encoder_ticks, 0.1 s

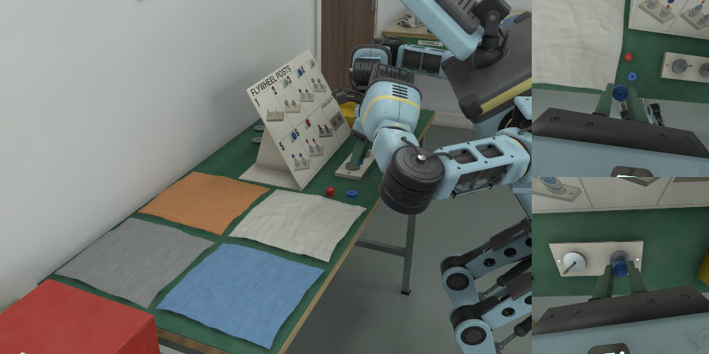R joints 124 40 -83 123 93 -97 90, 424 -149 58, 1 -2 -100, -12 -99 2, 25. L joints 125 40 -70 128 -92 97 -119, 443 125 135, 28 -13 -95, -42 -91 0, 25. Torso joints 294. Base. Camera 466 1365 721, 14 -88 -46, -99 -14 -4
3462,2507,1104,3447,3111,946,3068,25,3474,2507,1249,3503,996,3155,696,25,294,0,0,2048

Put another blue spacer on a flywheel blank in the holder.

3447,2508,1095,3451,3092,955,3069,20,3474,2507,1249,3503,996,3155,697,20,294,0,0,2048
